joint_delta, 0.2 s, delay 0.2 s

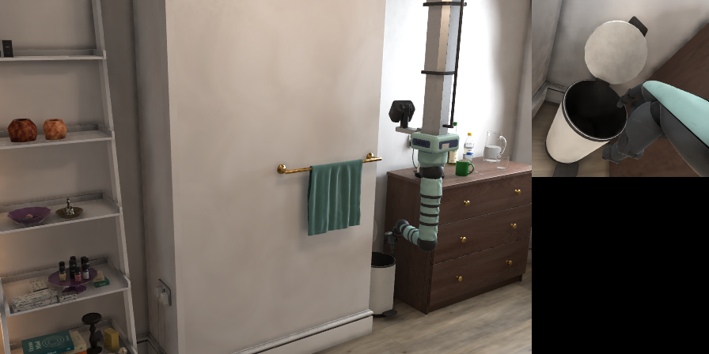R joints 25 -8 101 0 -47 0, 414 -175 470, 13 -6 -99, 90 -42 14, 51, tips 15 1 124, 24 90 126, 5 44 74, -11 40 66, -27 37 59. Torso joints 15. Base. Camera -1797 2164 1703, 81 -53 -25, -55 -84 1

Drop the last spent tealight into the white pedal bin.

done
